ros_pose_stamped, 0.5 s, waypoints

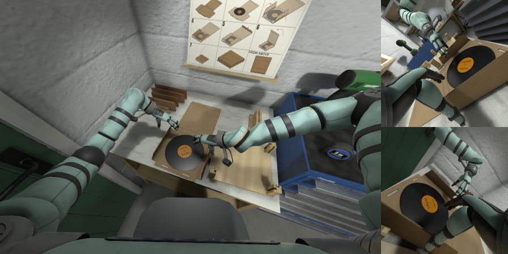R 384 -52 74, 7 12 -99, 50 85 14, 81, tips 13 -10 103, 18 88 105, 3 89 105. L 498 126 74, -2 -13 -99, 18 97 -14, 81, tips 13 10 103, 18 -88 104, 3 -89 105. Base. Head 1 49. Camera 110 1 594, 60 1 -80, 2 -100 0
right_pose: {position: {x: 0.3836, y: -0.0521, z: 0.0740}, orientation: {x: 0.263, y: 0.962, z: 0.066, w: 0.017}}
right_gripper: {position: 0.0806}
right_thumb: {thumb_x: 0.0129, thumb_y: -0.0101, thumb_z: 0.1034}
right_index: {index_x: 0.0180, index_y: 0.0881, index_z: 0.1045}
right_middle: {middle_x: 0.0033, middle_y: 0.0891, middle_z: 0.1051}
left_pose: {position: {x: 0.4981, y: 0.1257, z: 0.0742}, orientation: {x: -0.091, y: -0.993, z: 0.068, w: 0.005}}
left_gripper: {position: 0.0806}
left_thumb: {thumb_x: 0.0127, thumb_y: 0.0102, thumb_z: 0.1033}
left_index: {index_x: 0.0179, index_y: -0.0884, index_z: 0.1045}
left_middle: {middle_x: 0.0032, middle_y: -0.0894, middle_z: 0.1051}
base: {forward: 0.0000, left: 0.0000, turn_left: 0.000}
head: {pan: 0.018, tilt: 0.849}

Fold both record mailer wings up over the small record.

right_pose: {position: {x: 0.3683, y: -0.0739, z: 0.0627}, orientation: {x: 0.214, y: 0.975, z: 0.052, w: 0.010}}
right_gripper: {position: 0.0679}
right_thumb: {thumb_x: 0.0123, thumb_y: -0.0025, thumb_z: 0.1041}
right_index: {index_x: 0.0179, index_y: 0.0757, index_z: 0.1053}
right_middle: {middle_x: 0.0033, middle_y: 0.0794, middle_z: 0.1052}
left_pose: {position: {x: 0.4628, y: 0.1415, z: 0.0619}, orientation: {x: -0.124, y: -0.991, z: 0.059, w: 0.007}}
left_gripper: {position: 0.0658}
left_thumb: {thumb_x: 0.0129, thumb_y: -0.0011, thumb_z: 0.1044}
left_index: {index_x: 0.0178, index_y: -0.0778, index_z: 0.1054}
left_middle: {middle_x: 0.0033, middle_y: -0.0796, middle_z: 0.1051}
base: {forward: -0.0001, left: -0.0001, turn_left: 0.000}
